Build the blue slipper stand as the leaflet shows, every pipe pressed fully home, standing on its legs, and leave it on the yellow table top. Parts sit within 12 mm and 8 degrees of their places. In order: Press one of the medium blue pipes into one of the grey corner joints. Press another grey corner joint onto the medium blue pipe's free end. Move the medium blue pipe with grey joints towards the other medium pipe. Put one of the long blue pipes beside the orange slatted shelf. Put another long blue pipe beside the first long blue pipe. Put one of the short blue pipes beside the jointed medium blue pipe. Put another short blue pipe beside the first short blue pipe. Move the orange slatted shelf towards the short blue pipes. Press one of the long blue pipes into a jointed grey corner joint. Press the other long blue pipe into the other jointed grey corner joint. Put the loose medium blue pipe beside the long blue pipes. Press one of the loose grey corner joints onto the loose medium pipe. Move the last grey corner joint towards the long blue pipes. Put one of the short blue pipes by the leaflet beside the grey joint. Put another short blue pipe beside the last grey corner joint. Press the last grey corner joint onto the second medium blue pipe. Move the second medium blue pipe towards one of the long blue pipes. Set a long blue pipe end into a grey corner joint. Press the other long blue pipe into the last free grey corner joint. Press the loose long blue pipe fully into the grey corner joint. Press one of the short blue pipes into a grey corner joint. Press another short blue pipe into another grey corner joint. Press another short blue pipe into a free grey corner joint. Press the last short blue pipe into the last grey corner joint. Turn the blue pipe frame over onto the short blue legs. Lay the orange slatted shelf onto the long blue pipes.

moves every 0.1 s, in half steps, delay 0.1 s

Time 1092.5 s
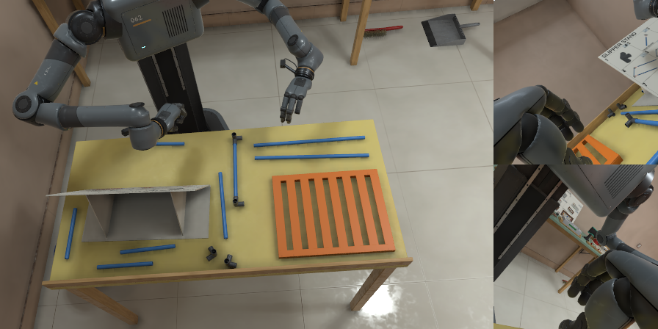C560 R421786459516595526530470591030t517524623i526570625m506570625r487541566e325738445 L519780457478577440527564572032t517478624i526429625m506430625r487460567e505764584

R440548495474474511500
R440546495474476511500
R447540496477478511500
R454536497481480510500
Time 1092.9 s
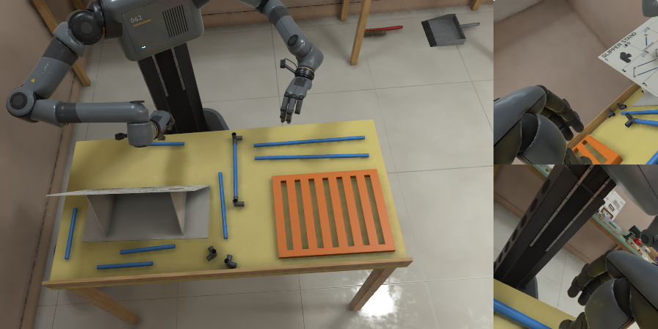C560 R408797457505599509514490598030t517524623i526570625m506570625r487541566e322735447 L519780457478577440527564572032t517478624i526429625m506430625r487460567e505764584

R467526498485486505500
R480516498490492505500
R490506499
hold
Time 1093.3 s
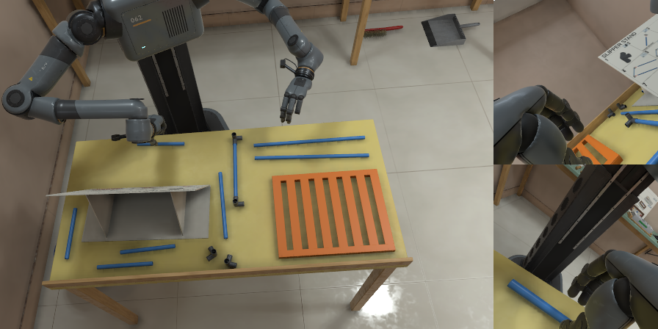C560 R402801456500600500505500600030t517524623i526570625m506570625r487541566e320735448 L519780457478577440527564572032t517478624i526429625m506430625r487460567e505764584

hold
hold
R503506503
R503514505
R503526508
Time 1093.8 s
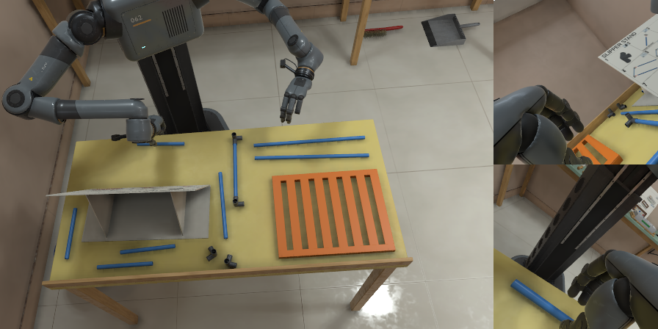C560 R402802457500600500505500600030t517524623i526570625m506570625r487541566e321736448 L519780457478577440527564572032t517478624i526429625m506430625r487460567e505764584

R503534508
R503536508
R503536505499500499500
R503532503
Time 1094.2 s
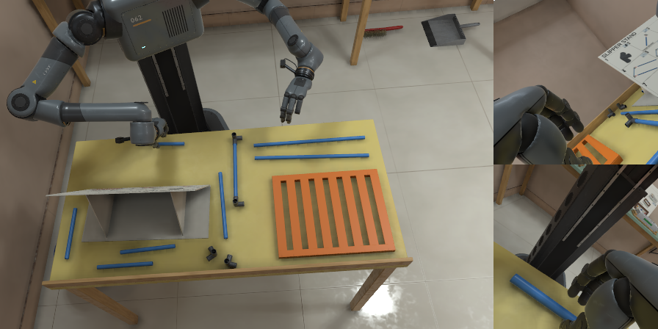C560 R402809458500600500505500600030t517524623i526570625m506570625r487541566e322740449 L519780457478577440527564572032t517478624i526429625m506430625r487460567e505764584

R501526501
R499518501
R500510500
hold
